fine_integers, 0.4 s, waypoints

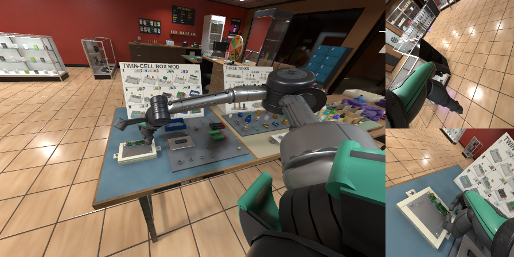R 534 -194 36, 5 1 -100, 100 -4 5, 4, tips 20 33 106, 18 59 108, 7 44 73, -10 40 65, -21 40 58. L 477 360 297, 0 0 -100, -85 -53 0, 96, tips 15 12 123, 21 -106 124, 4 -106 125, -13 -107 122, -28 -104 102. Base. Head -40 30. Camera 130 -58 400, 59 -56 -59, -64 -76 9
53438,-19364,3649,22417,21518,657,355,1981,3329,10555,1830,5933,10817,674,4434,7273,-963,4038,6499,-2147,4017,5850,47715,35967,29743,-27479,15217,-24,9600,1509,1198,12309,2108,-10566,12423,399,-10620,12530,-1252,-10689,12155,-2812,-10440,10220,0,0,0,-7038,5224

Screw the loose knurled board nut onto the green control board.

53465,-19373,3688,22411,21512,669,0,816,3645,10587,2656,5493,10828,672,4434,7205,-963,4040,6513,-2118,4017,5778,47729,35963,29745,-27476,15217,-26,9600,1509,1198,12309,2108,-10566,12424,399,-10620,12530,-1252,-10689,12155,-2812,-10440,10220,4,-4,-1,-7033,5225
